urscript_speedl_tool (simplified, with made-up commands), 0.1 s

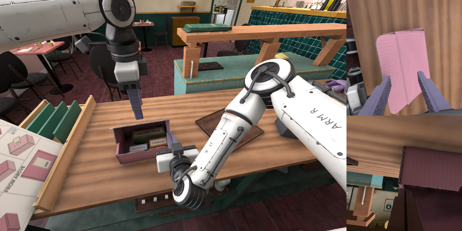R -14 419 341, -20 34 92, -98 -2 -20, 1. L -115 268 334, -2 100 7, -21 -7 98, 56. Base. Head -12 42. Camera 511, 0 67 74, 100 0 0

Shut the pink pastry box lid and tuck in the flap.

right: speedl(in_tool([0.000, 0.000, 0.000, 0.00, 0.00, 0.00]), a=5)
right: rq_move(255)
left: speedl(in_tool([0.003, 0.002, 0.050, 0.00, 0.00, -0.04]), a=5)
left: rq_move(143)
set_base([0.000, 0.000, 0.00])
set_head([0.00, 0.00])
